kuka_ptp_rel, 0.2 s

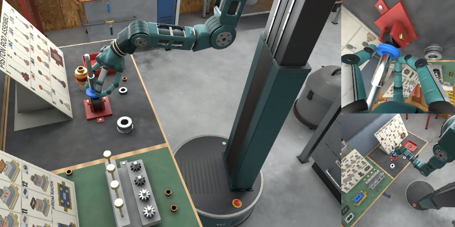R joints -10 2 100 -15 -54 -108, 524 113 950, 38 47 -80, -72 69 6, 37, tips 0 -63 154, 9 5 153, -6 4 151. Torso joints 826. Camera 340 833 1609, -6 -68 -73, -100 4 4

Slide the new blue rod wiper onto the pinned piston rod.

PTP_REL {A1 -0.09, A2 0.09, A3 -0.33, A4 -0.13, A5 0.20, A6 0.19}
GRIP(21.4)
